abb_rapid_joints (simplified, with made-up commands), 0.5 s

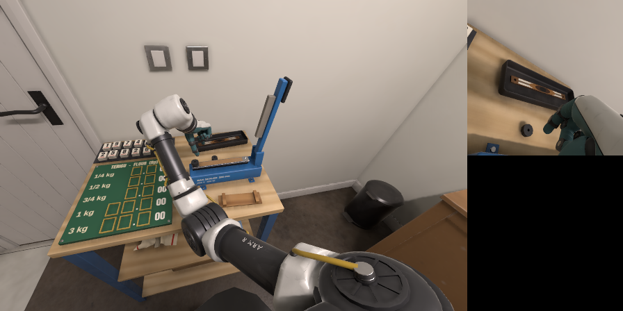R joints 53 -10 81 -42 -105 26, 593 -253 135, -14 -13 -98, 72 -70 -1, 36, tips 15 12 124, 15 81 125, 6 44 73, -10 41 64, -21 38 58. Torso joints 270. Base. Head -35 37. Camera 112 -51 555, 59 -45 -67, -56 -82 6
MoveAbsJ [53.4,-9.8,80.7,-42.1,-104.8,26.4], v10, fine, tool0;
g_MoveTo 35.9;
Set_thumb [14.9,11.7,123.9];
Set_index [14.8,81.2,125.4];
Set_middle [5.9,44.0,73.2];
Set_ring [-10.0,40.9,63.8];
Set_little [-21.2,38.4,58.0];
Set_torso [269.8];
Set_base [0.0,0.0,0.0];
Set_head [-34.5,37.0];

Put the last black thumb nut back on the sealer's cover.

MoveAbsJ [59.5,-4.9,53.1,-47.8,-94.2,26.8], v300, fine, tool0;
g_MoveTo 35.5;
Set_thumb [14.3,11.9,124.2];
Set_index [14.8,80.9,125.3];
Set_middle [6.1,43.4,74.5];
Set_ring [-10.0,39.8,65.8];
Set_little [-21.0,39.0,59.5];
Set_base [0.1,0.0,0.0];
